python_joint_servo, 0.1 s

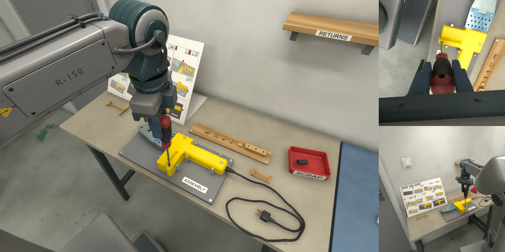R joints 42 -15 43 98 10 93 61, 374 76 219, 0 0 -100, 87 49 0, 31. Torso joints 254. Camera 192 -193 567, 49 46 -74, 67 -74 -3
arm.servo_j([0.730, -0.256, 0.747, 1.707, 0.176, 1.621, 1.065])
arm.gripper.move(0.031)
torso.move(0.254)

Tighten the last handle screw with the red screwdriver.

arm.servo_j([0.855, -0.277, 0.834, 1.703, 0.204, 1.631, 1.577])
arm.gripper.move(0.022)
